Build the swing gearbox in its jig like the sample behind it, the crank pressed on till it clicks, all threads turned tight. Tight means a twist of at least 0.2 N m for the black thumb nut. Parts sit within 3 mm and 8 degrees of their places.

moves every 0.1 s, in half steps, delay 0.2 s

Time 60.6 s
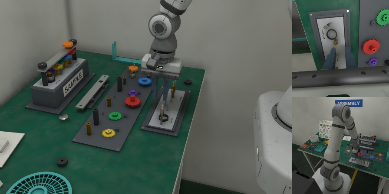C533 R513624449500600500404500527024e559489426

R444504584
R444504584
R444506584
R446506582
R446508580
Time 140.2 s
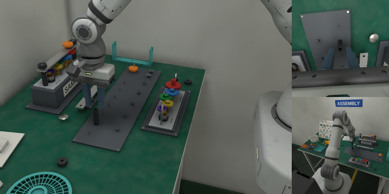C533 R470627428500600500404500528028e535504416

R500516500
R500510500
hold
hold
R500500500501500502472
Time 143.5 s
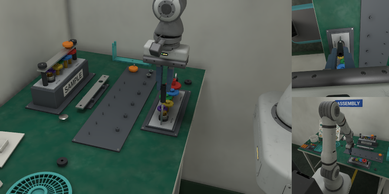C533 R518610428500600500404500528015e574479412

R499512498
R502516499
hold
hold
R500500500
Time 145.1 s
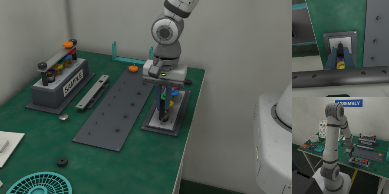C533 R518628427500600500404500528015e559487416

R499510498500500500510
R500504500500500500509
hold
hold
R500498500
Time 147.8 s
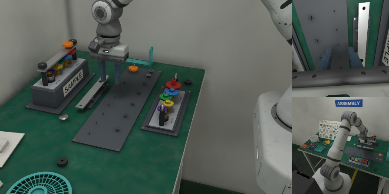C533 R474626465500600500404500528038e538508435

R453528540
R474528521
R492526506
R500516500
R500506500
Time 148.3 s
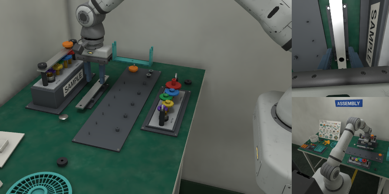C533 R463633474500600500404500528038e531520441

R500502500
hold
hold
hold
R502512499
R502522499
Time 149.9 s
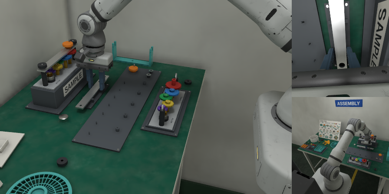C533 R464638474500600500404500527025e529523441

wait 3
R500484500
R506470498
R532460489
R563460483
R579462477
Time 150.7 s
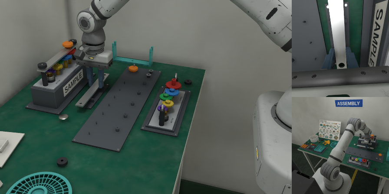C533 R465634474500600500404500527025e532518440

R585468475
R588472475
R588474475
R588474475
R587474474
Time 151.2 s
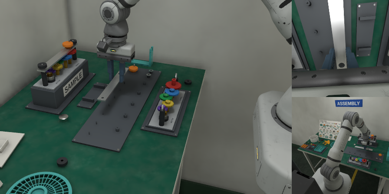C533 R487625468499600500404499527025e547500435

R588474475
R588474475
R588474475
R585478475
R576486477
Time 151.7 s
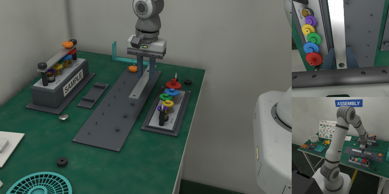C533 R513618460500600500404500527025e563487429

R565498481
R537512488
R512520496
R500518500
hold
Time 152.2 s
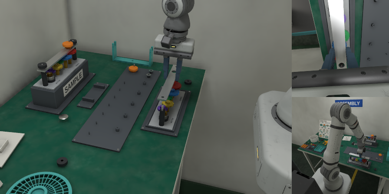C533 R526618456500600500404500527025e570484427

hold
hold
hold
R500502500
R500506500
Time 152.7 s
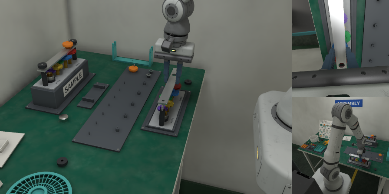C533 R526620456500600500404500527025e569484428

R500512500
R500514500
R500510500
hold
hold
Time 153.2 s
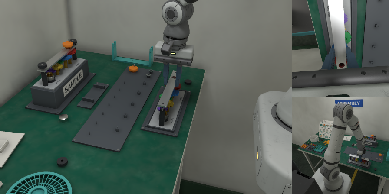C533 R526623456500600500404500527025e567485429

hold
R500506500
R500514500
R500516500
R502514499
R502512499
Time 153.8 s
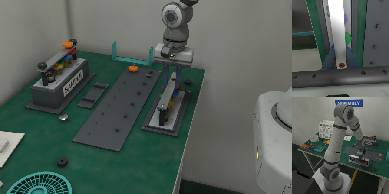C533 R526626456500600500404500527025e565487430

R500508500500500500510
R500504500500500500509
hold
hold
hold
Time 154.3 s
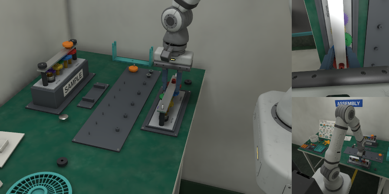C533 R526627456500600500404500527034e564488431

hold
R500482500
R498464504500502500500
R490458526500506500500
R480464552500512500496
R472482571500516500500
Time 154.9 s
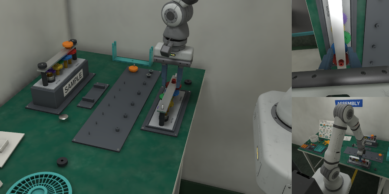C533 R525621458500600500404500529034e567485429

R470502578500516500500
R468512582500516500500
R468514582500516500500
R468514582500516500500
R469516579500516500500
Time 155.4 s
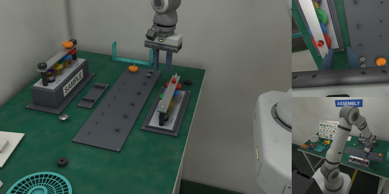C533 R517621481500600499410500544030e563491440

R469522579501516502500
R471528575503514500500
R480538558502514499500
R486548537500514500500
R492542519501510502500
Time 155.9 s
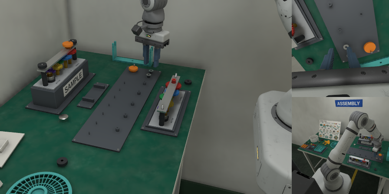C533 R510628499500600499416501555030e556503453

R497530505
R502516499
R502508499
hold
hold
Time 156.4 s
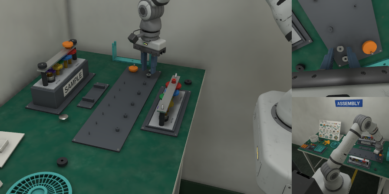C533 R509635501500600500419500559030e553508457

hold
R500510500
R502520499
R503518500
R501510502
hold
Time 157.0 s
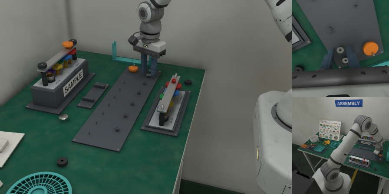C533 R509638501500600500419500559030e552510458

hold
R500500500500500500481
hold
hold
hold
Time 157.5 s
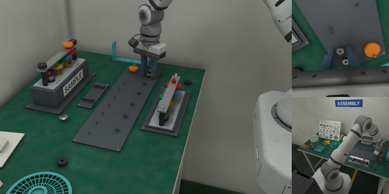C533 R509639501500600500419500559029e552510458

hold
hold
R502500499500500500494
hold
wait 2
R500484500500498500500
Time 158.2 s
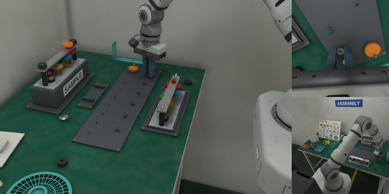C533 R509639501500600500419500559016e552510458

R503468495500494500500
R520454477500488500500
R536448456500482500500
R549444440500480500500
R557446431499478498500
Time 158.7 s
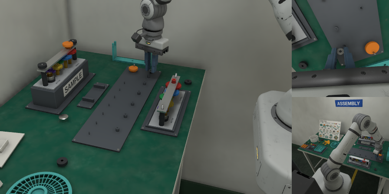C533 R513630497500600500414499551016e557502452

R560450428499478498500
R562454430499478498500
R555466438499478498500
R542482450499480498500
R523504471499488498500
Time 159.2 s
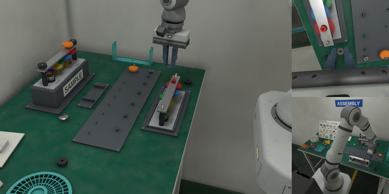C533 R530617477500600500405500531016e570487438

R508518491
R500518500
hold
R500502500
hold
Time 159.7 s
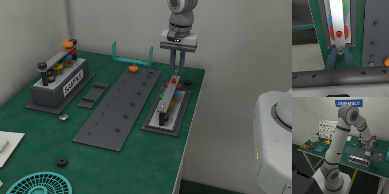C533 R532620475501600500404501528016e571486437

hold
hold
R500502500
R500506500
R500510500
R500514500
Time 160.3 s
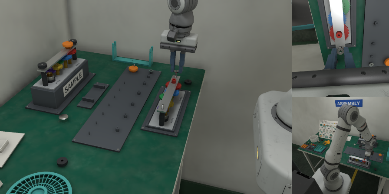C533 R531621475501600500404501528016e570487437

hold
hold
hold
R500508500
R500514500
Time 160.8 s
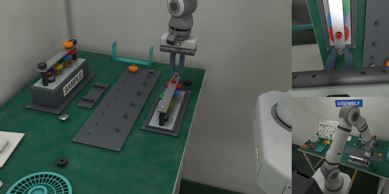C533 R531623475500600500404500528016e569488438

R500514500
R500508500501498502510
hold
R502500499500500500500
hold
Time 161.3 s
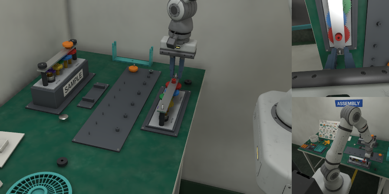C533 R531625475500600500404500527023e568489440

R500500500
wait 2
R500482500
R498466504
R486464527500498500500
R472474551500496500504
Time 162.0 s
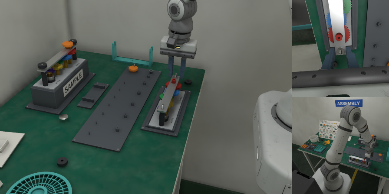C533 R531623475500600500404500527026e570487438

R462498567500496500500
R460518571500496500500
R460528571500496500500
R458530572500496500500
R460530571500494500500
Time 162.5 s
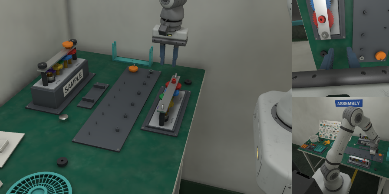C533 R523621490500600500403500524030e564494447

R460532568501494502500
R465536562501496502500
R473538550500496500500
R484534528
R495526509
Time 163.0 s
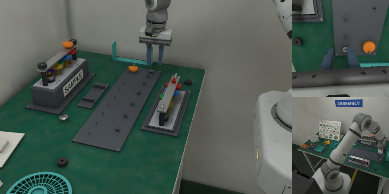C533 R512631509500600499402501519030e556508459

R500516500
hold
hold
R499500498
hold
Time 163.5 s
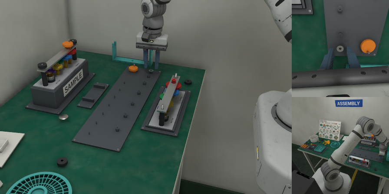C533 R511635510500600500402500519030e555511461

R500500500
hold
R502508499
R502518499
R502518499
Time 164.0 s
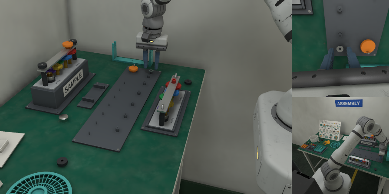C533 R511636510500600500402500519030e554511461

R501510502
hold
hold
R499500498500500500481
hold
hold
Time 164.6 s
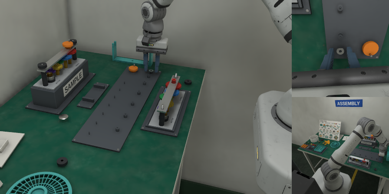C533 R511639510500600500402500519030e554513462

hold
hold
hold
R501500502500500500493
R501500502500500500504
hold
